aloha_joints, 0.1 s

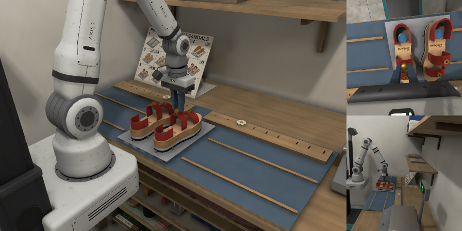R joints 6 14 132 0 34 -3, 432 -41 904, 0 0 -100, 5 100 0, 18. Torso joints 465. Base. Camera -320 -633 1390, 68 56 -48, 62 -78 -3
[0.109, 0.251, 2.298, -0.004, 0.590, -0.057, 0.16, 0.465, 0.000, 0.000, 0.000]

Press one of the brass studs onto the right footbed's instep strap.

[0.107, 0.259, 2.303, -0.004, 0.577, -0.055, 0.00, 0.465, 0.000, 0.000, 0.000]
